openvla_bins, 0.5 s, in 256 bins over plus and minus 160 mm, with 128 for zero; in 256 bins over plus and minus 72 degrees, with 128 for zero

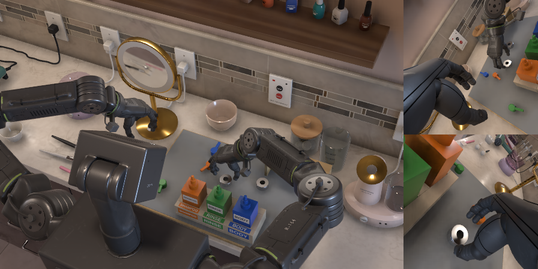R 68 112 1604, 7 66 75, -89 -30 34, 47, tips 13 10 104, 20 70 105, 5 70 105, -8 34 55, -18 33 50. L -153 -9 1441, 6 66 75, -84 44 -32, 44, tips 13 -11 105, 20 -67 106, 5 -67 105, -8 -34 56, -18 -33 49. Base. Camera 2192, -6 -66 -75

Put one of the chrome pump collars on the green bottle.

129 137 140 128 128 128 149 128 123 128 129 130 128 128 130 128 128 128 129 128 128 129 128 128 128 128 128 128 140 128 128 128 128 128 128 128 128 128 128 128 128 128 128 128 128 128 128
